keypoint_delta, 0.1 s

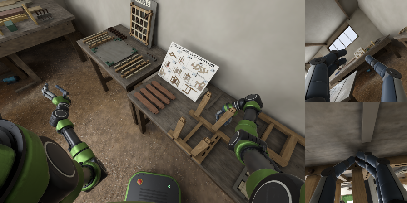R 460 804 381, -33 86 -39, 69 -6 -72, 3, tips 0 -10 145, 12 9 146, -12 11 146. L -608 585 513, -63 -30 71, 35 71 61, 45, tips 0 32 146, 12 -30 146, -12 -31 146. Base. Head 8 55. Camera 1630, 0 82 57, 100 0 0

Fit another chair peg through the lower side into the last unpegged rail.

R494500501502500496496500502t500508497i500494497m500493497 L500500500498497497501503503i500500500m500500500 B500500500
